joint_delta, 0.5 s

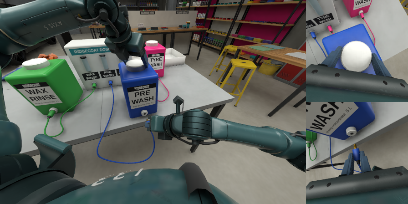R joints 69 20 -81 127 -134 66 84, 337 113 41, 29 66 -69, 48 -72 -49, 17. L joints 121 56 -92 117 -95 87 61, 477 220 230, 58 0 -82, -1 -100 -1, 79. Torso joints 272. Base. Head 18 42. Camera 109 26 387, 71 23 -67, 31 -95 0

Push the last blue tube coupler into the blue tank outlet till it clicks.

R505478505436522464452483 L501500500502501501502490 B500500500
